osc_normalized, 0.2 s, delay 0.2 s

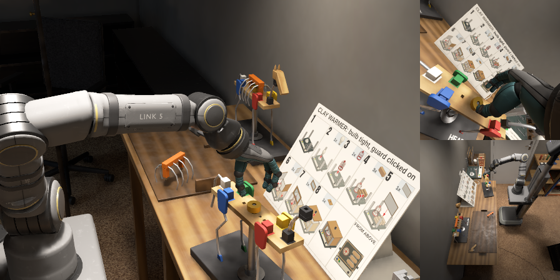R 481 -84 240, 3 -3 -100, 100 6 3, 41, tips 13 13 105, 20 66 105, 5 66 105. Base. Camera 124 -856 761, 29 85 -44, 95 -32 0

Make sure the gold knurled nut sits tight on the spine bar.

[0.004, -0.002, -0.004, 0.005, 0.004, 0.004, -0.01, 0.000, 0.000, 0.000, 0.000, 0.000, 0.000, 0.000, 0.000, 0.000, 0.000, 0.000, 0.000]
